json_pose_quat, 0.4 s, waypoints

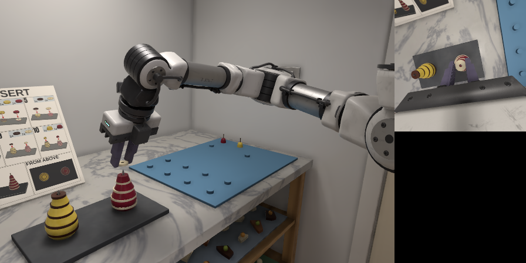R 707 243 133, 43 3 -90, 6 -100 -1, 24. Base. Camera 174 530 352, 70 -67 -25, -69 -72 2
{"arm": {"position": [0.707, 0.243, 0.133], "rotation": [0.009, -0.975, -0.026, -0.222], "gripper": 0.024}, "base": [0.000, 0.000, 0.000]}

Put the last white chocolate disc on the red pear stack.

{"arm": {"position": [0.707, 0.243, 0.117], "gripper": 0.022}}
